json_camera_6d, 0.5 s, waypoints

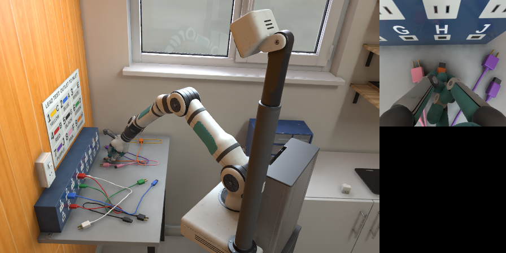R -421 161 1590, -63 68 37, 63 17 76, 11, tips 0 24 108, -22 9 82, 6 6 141, 4 -7 129, -13 -10 146. Base. Camera 944, 5 -88 -48
{"arm": {"position": [-0.421, 0.161, 1.590], "rotation": [-0.448, -0.715, 0.537, 0.631, 0.173, 0.756], "gripper": 0.011, "thumb": [0.000, 0.024, 0.108], "index": [-0.022, 0.009, 0.082], "middle": [0.006, 0.006, 0.141], "ring": [0.004, -0.007, 0.129], "little": [-0.013, -0.010, 0.146]}, "base": [0.000, 0.000, 0.000]}

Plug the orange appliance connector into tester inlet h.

{"arm": {"position": [-0.438, 0.138, 1.584], "rotation": [-0.567, -0.634, 0.526, 0.516, 0.225, 0.827], "gripper": 0.020, "thumb": [0.000, 0.028, 0.100], "index": [-0.020, 0.007, 0.094], "middle": [-0.009, -0.008, 0.124], "ring": [0.009, -0.012, 0.122], "little": [0.002, 0.003, 0.135]}, "base": [0.000, 0.000, 0.000]}
